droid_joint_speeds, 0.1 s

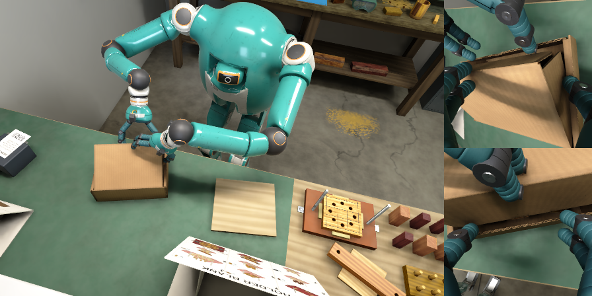R joints 61 57 -38 121 52 -80 129, 524 -144 110, 51 24 -83, 45 -89 2, 95, tips 0 -56 146, 12 56 147, -12 56 146. L joints 83 29 -45 81 83 -77 -14, 539 -75 132, 1 -57 -82, -29 78 -55, 105, tips 0 62 145, 12 -60 146, -12 -60 146. Torso joints 444. Base. Camera 966 379 962, -55 -24 -80, -48 87 7

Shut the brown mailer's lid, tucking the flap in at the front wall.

[-0.05, 0.02, 0.02, 0.03, 0.02, 0.00, 0.03, 0.25, 0.000, 0.000, 0.000, 0.000, 0.000, 0.000, 0.000, 0.000, 0.000, 0.24, -0.10, -0.29, 0.07, -0.43, -0.22, 0.65, 0.11, 0.000, 0.000, 0.000, 0.000, 0.000, 0.000, 0.000, 0.000, 0.000, 0.001, 0.000, 0.000, 0.00]
